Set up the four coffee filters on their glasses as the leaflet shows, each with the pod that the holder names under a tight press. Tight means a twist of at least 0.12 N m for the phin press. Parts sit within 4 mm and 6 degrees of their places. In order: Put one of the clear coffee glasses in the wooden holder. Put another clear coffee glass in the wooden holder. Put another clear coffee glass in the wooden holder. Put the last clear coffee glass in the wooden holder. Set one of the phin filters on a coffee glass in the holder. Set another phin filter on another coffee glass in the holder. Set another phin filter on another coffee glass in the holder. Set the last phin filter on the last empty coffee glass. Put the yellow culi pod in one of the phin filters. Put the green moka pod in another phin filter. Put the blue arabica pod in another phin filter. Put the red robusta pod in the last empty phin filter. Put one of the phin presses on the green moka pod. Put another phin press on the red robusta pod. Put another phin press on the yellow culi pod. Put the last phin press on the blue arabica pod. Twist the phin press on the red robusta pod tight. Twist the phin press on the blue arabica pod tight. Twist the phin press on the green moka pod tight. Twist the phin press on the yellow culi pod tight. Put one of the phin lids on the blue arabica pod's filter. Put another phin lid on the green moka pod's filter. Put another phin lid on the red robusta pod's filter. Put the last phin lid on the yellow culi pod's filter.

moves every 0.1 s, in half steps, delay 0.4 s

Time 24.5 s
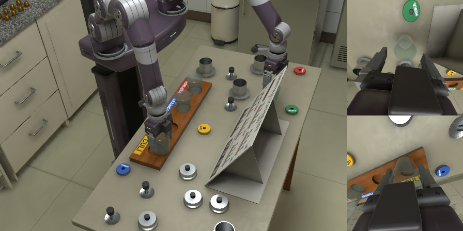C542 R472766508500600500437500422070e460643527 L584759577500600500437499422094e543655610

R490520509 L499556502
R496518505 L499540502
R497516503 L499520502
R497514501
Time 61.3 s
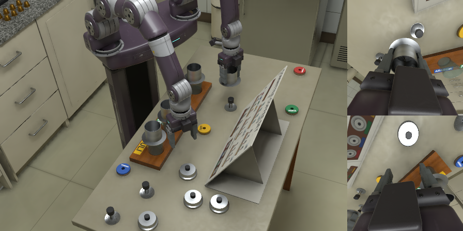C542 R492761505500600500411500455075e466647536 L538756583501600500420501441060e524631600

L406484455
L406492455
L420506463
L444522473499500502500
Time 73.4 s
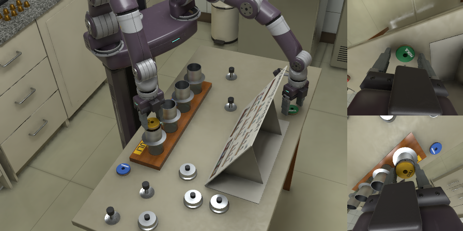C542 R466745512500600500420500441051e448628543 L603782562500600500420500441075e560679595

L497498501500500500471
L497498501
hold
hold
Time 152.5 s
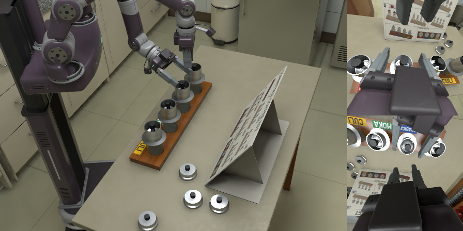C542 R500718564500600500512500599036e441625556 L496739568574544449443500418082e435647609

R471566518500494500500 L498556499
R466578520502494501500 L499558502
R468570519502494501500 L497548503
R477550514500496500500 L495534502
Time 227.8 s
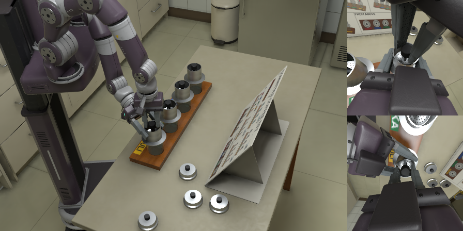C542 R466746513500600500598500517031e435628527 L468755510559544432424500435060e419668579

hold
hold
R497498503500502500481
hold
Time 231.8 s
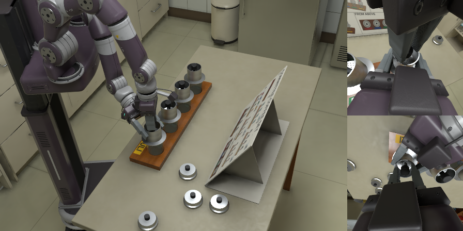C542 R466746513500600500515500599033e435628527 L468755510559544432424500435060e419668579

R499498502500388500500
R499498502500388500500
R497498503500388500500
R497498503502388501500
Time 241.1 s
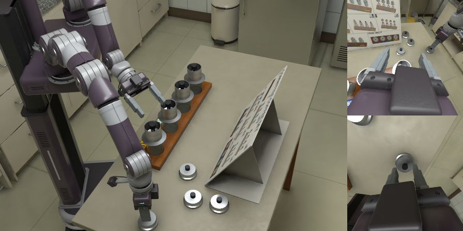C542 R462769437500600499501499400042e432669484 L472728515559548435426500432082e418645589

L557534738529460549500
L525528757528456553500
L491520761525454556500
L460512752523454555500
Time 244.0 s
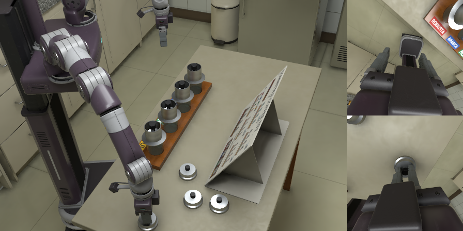C542 R462776437500600499501500400017e433675483 L475738638500600500502500400082e434624640

R522432550
R535434573
R542444587
R545456595
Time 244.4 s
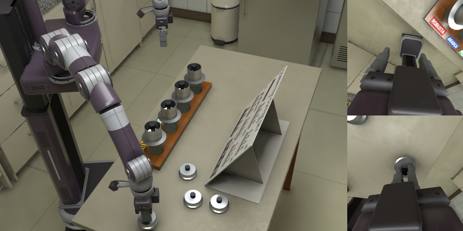C542 R463771437500600499501499400016e433668484 L475738638500600500502500400082e434624640

R546464597
R546468597
R546468597
R545468599
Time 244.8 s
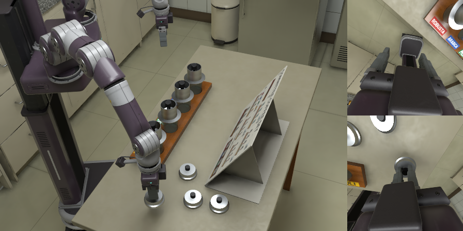C542 R471759453500600498501498400016e438654495 L475738638500600500502500400082e434624640

R543468600
R538468602
R535468603
R531468604
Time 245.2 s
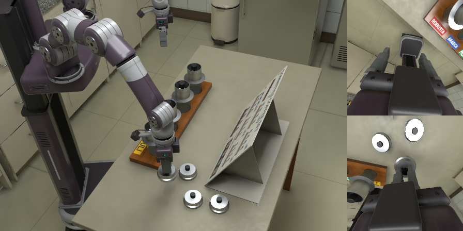C542 R482752473500600499501499400016e443646507 L475738638500600500502500400082e434624640

R527470607
R523470607
R518468607
R516468608
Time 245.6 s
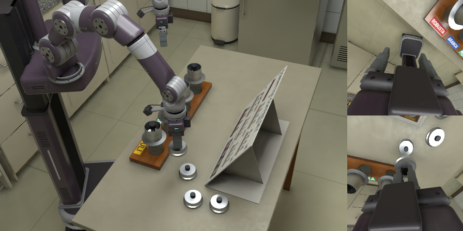C542 R490746494500600499501499400016e446639520 L475738638500600500502500400082e434624640

R511468609
R509470608
R507470609
R504470610
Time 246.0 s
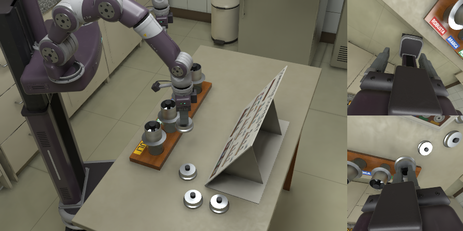C542 R496739517500600499501499400016e447634533 L475738638500600500502500400082e434624640

R502470609
R504476610
R504484610
R504500595
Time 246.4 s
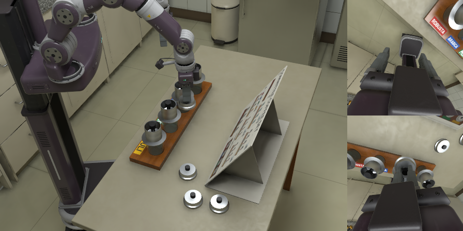C542 R498733540500600499501499400016e445630546 L475738638500600500502500400082e434624640

R502518568
R499522539
R498512514
hold
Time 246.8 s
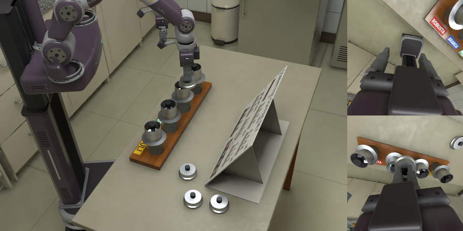C542 R499729563500600499501499400016e445630557 L475738638500600500502500400082e434624640

hold
hold
hold
R478508500
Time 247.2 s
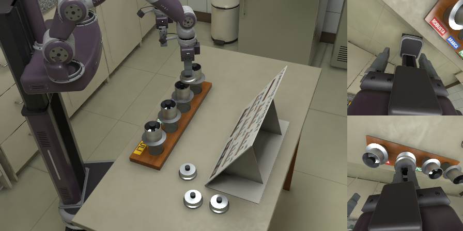C542 R500733570500600499501499400016e447632559 L475738638500600500502500400082e434624640

R460518498
R464526498
R477528499
R489528500
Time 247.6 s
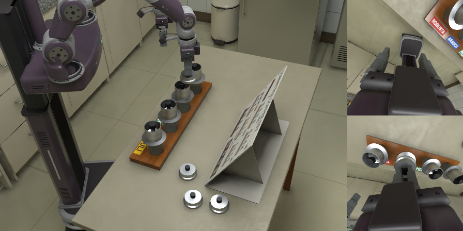C542 R498734570500600500501500400016e446632559 L475738638500600500502500400082e434624640

R497522501
R498512499
R498502499501500498520 L498498499
hold
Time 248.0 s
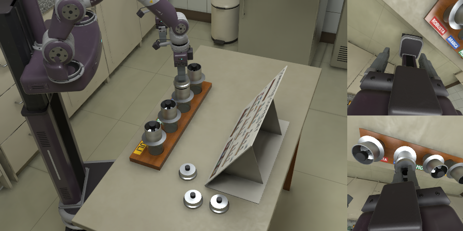C542 R493740569500600500501500400016e446633560 L475738638500600500502500400082e434624640

hold
hold
R498496499
R498478499500498500500
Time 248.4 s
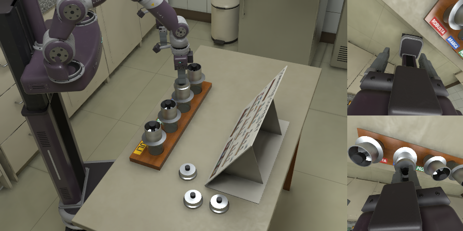C542 R493741569500600500501500400036e446634560 L475738638500600500502500400082e434624640

R498460499500492500506
R498460495500480500500
R500470489500468500500
R502482484500462500500
R504490480500462500500
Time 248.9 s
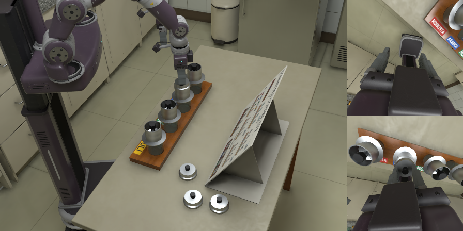C542 R493739569500600500503500400036e445631559 L475738638500600500502500400082e434624640

R503494477500464500500
R502498479500464500500
R500500478500462500500
R501502477500462500500
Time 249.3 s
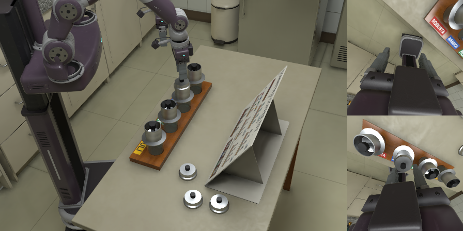C542 R494733567500600500526500403042e443629557 L475738638500600500502500400082e434624640

R503504477498462499500
R503504477498464499500
R502506479500464500500
R502506479500462500500
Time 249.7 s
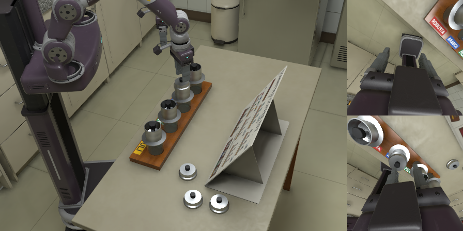C542 R494733562500600501552500414042e444629555 L475738638500600500502500400082e434624640

R500506478500462500500
R500506478500464500500
R502506479500464500500
R502508479500462500500
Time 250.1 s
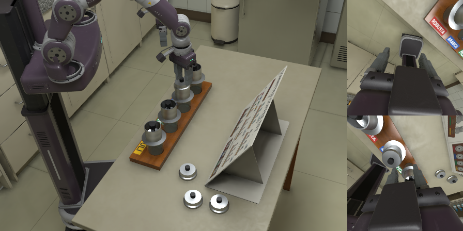C542 R496735558500600500574500432042e445630552 L475738638500600500502500400082e434624640

R502510479498462499500
R501512481498464499500
R501516483500468500500
R501520487500474500500
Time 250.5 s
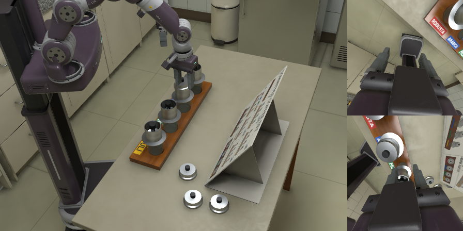C542 R496736553500600501589501455042e446631550 L475738638500600500502500400082e434624640

R501512492501484498500
R499504497
hold
hold
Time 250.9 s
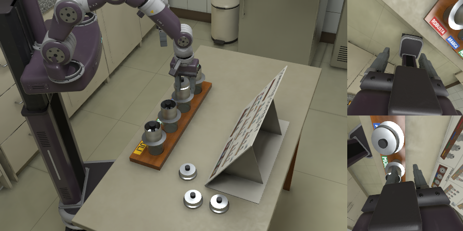C542 R497740549499600500598501480042e448634548 L475738638500600500502500400082e434624640

hold
B501500499
R498498499 B507498492
B518494478
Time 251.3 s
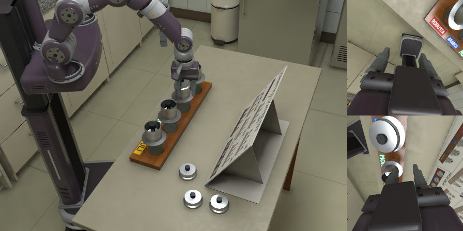C542 R497741548500600501599500484042e448634548 L475738638500600500502500400082e434624640

B530490463
B541487449
B549484439
B554481433
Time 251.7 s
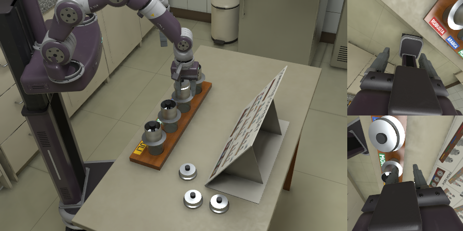C542 R497741546501600500598499483042e451634545 L477738636500600500500500400082e439624637

B556480431
R494496498500500500500 B554481432
B549483438
B541486448
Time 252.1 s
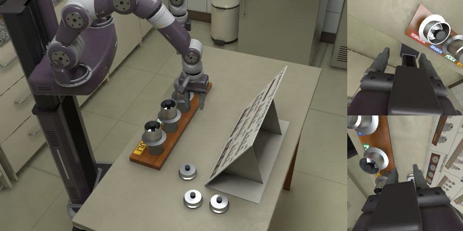C542 R507741521500600500594500467042e461634526 L501738613500600500484500401082e465624618

B532489460
B520494475
hold
hold
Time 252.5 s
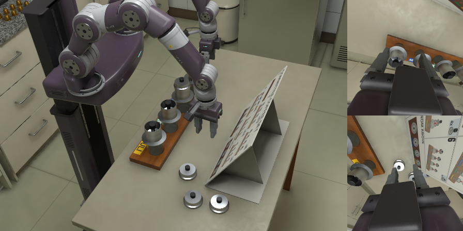C542 R513741488500600501586500450042e467634504 L525738579500600500466500406082e489623594

hold
hold
hold
hold
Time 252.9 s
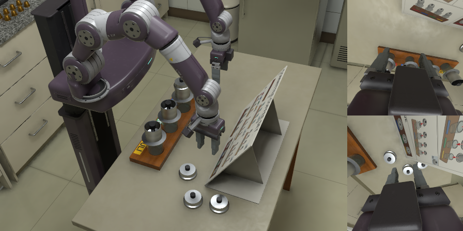C542 R513741477500600501583500444042e468633498 L530738568500600501460500408082e493623588

hold
hold
R501490481
R512486455500498500500
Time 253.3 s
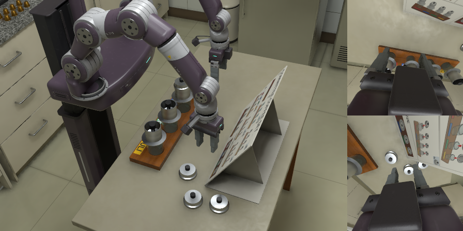C542 R513741478500600500583500445042e468634498 L530738569500600500460500408082e494624587

R521482429500494500500
R527480409500492500500
R527496403498492499500
R523520412498490499500
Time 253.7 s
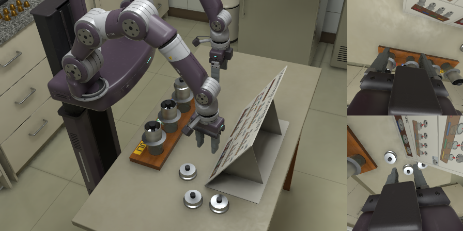C542 R513740475500600500583500445042e469635496 L530738569500600500460500408082e494624587

R515558443498490499500
R506590474498492499500
R500604494498492499500
R500602500497490497500
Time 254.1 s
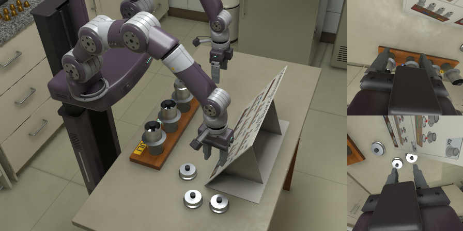C542 R519738456500600501586501450042e471644485 L530738569500600500460500408082e494624588

R498584504
R496562505498496499500
R498532504
hold
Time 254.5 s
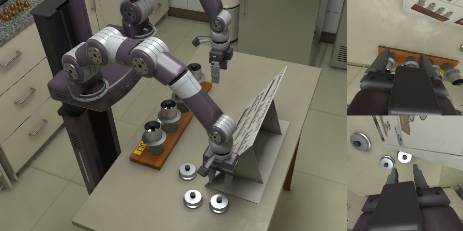C542 R521757450499600501590501456042e476659480 L530738569500600500460500408082e494623588

hold
hold
hold
R497514501
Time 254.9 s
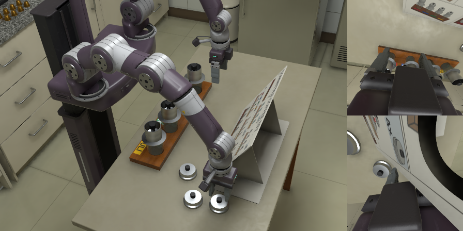C542 R521769450500600500591500458042e478665480 L530738569500600500460500408082e494623588

R497530501
R497534501
R497528501
R497516501
